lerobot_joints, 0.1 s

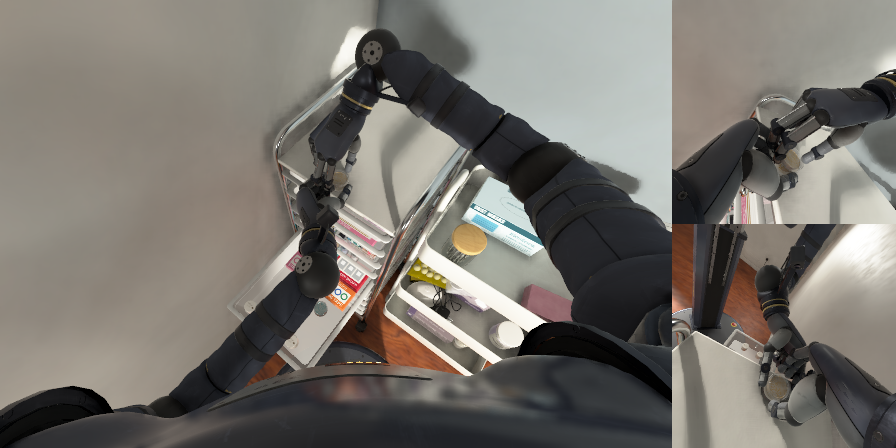R joints 59 23 -58 81 96 -95 -77, 487 -59 943, 0 0 -100, -63 78 0, 43, tips 15 18 124, 23 76 126, 6 75 125, -10 40 66, -21 39 60. L joints 1 6 -51 111 126 55 -44, 483 -56 924, 68 -67 -31, -70 -71 0, 19, tips 15 -24 124, 16 -70 125, 6 -45 63, -10 -42 56, -22 -42 51. Torso joints 729. Camera 115 -8 1422, 48 -6 -88, -12 -99 0
{"right_j1.pos": 59.5, "right_j2.pos": 23.3, "right_j3.pos": -57.9, "right_j4.pos": 81.4, "right_j5.pos": 95.8, "right_j6.pos": -95.5, "right_j7.pos": -76.7, "right_grip.pos": 45, "right_thumb_x.pos": 14.7, "right_thumb_y.pos": 17.7, "right_thumb_z.pos": 124.4, "right_index_x.pos": 23.4, "right_index_y.pos": 75.5, "right_index_z.pos": 125.6, "right_middle_x.pos": 6.3, "right_middle_y.pos": 75.4, "right_middle_z.pos": 125.1, "right_ring_x.pos": -10.1, "right_ring_y.pos": 40.3, "right_ring_z.pos": 65.7, "right_little_x.pos": -21.1, "right_little_y.pos": 39.5, "right_little_z.pos": 59.6, "left_j1.pos": 1.0, "left_j2.pos": 5.6, "left_j3.pos": -51.0, "left_j4.pos": 110.6, "left_j5.pos": 126.1, "left_j6.pos": 55.1, "left_j7.pos": -43.6, "left_grip.pos": 20, "left_thumb_x.pos": 15.0, "left_thumb_y.pos": -23.7, "left_thumb_z.pos": 124.1, "left_index_x.pos": 15.5, "left_index_y.pos": -70.4, "left_index_z.pos": 125.0, "left_middle_x.pos": 6.1, "left_middle_y.pos": -45.3, "left_middle_z.pos": 62.6, "left_ring_x.pos": -10.1, "left_ring_y.pos": -42.3, "left_ring_z.pos": 56.0, "left_little_x.pos": -21.9, "left_little_y.pos": -41.7, "left_little_z.pos": 50.9, "t1.pos": 729.1}

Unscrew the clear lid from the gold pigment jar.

{"right_j1.pos": 57.8, "right_j2.pos": 25.5, "right_j3.pos": -56.6, "right_j4.pos": 85.0, "right_j5.pos": 94.1, "right_j6.pos": -91.1, "right_j7.pos": -68.9, "right_grip.pos": 44, "right_thumb_x.pos": 14.5, "right_thumb_y.pos": 17.2, "right_thumb_z.pos": 124.4, "right_index_x.pos": 23.4, "right_index_y.pos": 75.4, "right_index_z.pos": 125.6, "right_middle_x.pos": 6.3, "right_middle_y.pos": 75.5, "right_middle_z.pos": 125.1, "right_ring_x.pos": -10.2, "right_ring_y.pos": 40.7, "right_ring_z.pos": 66.0, "right_little_x.pos": -20.7, "right_little_y.pos": 39.5, "right_little_z.pos": 59.8, "left_j1.pos": 1.0, "left_j2.pos": 5.6, "left_j3.pos": -51.0, "left_j4.pos": 110.6, "left_j5.pos": 126.1, "left_j6.pos": 55.1, "left_j7.pos": -43.6, "left_grip.pos": 4, "left_thumb_x.pos": 19.3, "left_thumb_y.pos": -64.9, "left_thumb_z.pos": 106.1, "left_index_x.pos": 21.8, "left_index_y.pos": -30.0, "left_index_z.pos": 105.9, "left_middle_x.pos": 6.1, "left_middle_y.pos": -45.5, "left_middle_z.pos": 62.4, "left_ring_x.pos": -10.5, "left_ring_y.pos": -42.0, "left_ring_z.pos": 56.6, "left_little_x.pos": -21.5, "left_little_y.pos": -41.8, "left_little_z.pos": 50.6, "t1.pos": 729.1}
